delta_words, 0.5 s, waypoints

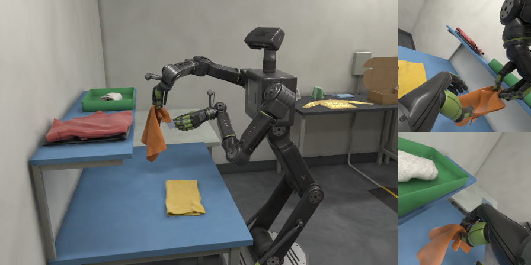R -215 412 1661, -17 98 7, -39 -13 91, 6, tips 13 36 125, 21 57 126, 4 57 126, -12 51 122, -28 53 109. L -112 474 1641, -96 21 19, 20 0 98, 40, tips 15 -19 124, 21 -75 125, 4 -75 125, -13 -75 122, -28 -77 109. Base. Camera 1574, 0 31 95, 100 1 0

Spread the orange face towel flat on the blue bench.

R down 1 close 6t501503499i500497499m500499499r500500500l500500500 L left 4 down 1 away 12 ccw 1 tipleft 1 close 1t500499500i500502500r500500500l500501500 B500500500
